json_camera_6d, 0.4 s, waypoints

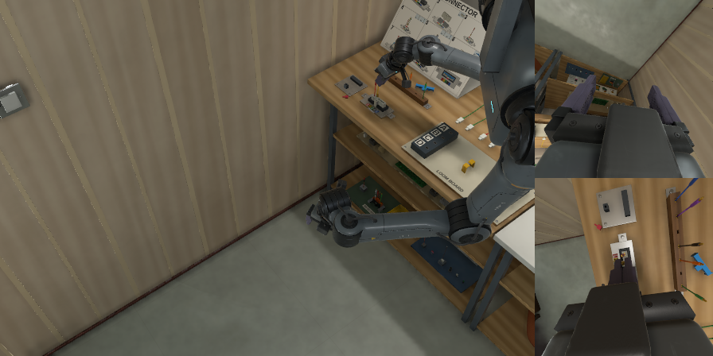R 407 -349 2060, -19 33 93, 82 -47 34, 5. L 169 145 1644, -1 39 92, -85 -49 20, 94. Base. Camera 1496, -6 -64 -76
{"right": {"position": [0.407, -0.349, 2.060], "rotation": [-0.544, -0.820, 0.176, 0.816, -0.470, 0.335], "gripper": 0.005}, "left": {"position": [0.169, 0.145, 1.644], "rotation": [-0.525, 0.781, -0.338, -0.851, -0.487, 0.196], "gripper": 0.094}, "base": [0.000, 0.000, 0.000]}

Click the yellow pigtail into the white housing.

{"right": {"position": [0.406, -0.347, 2.066], "rotation": [-0.535, -0.826, 0.176, 0.821, -0.460, 0.337], "gripper": 0.000}, "left": {"position": [0.169, 0.145, 1.644], "rotation": [-0.525, 0.781, -0.338, -0.851, -0.487, 0.196], "gripper": 0.094}, "base": [0.000, 0.000, 0.000]}
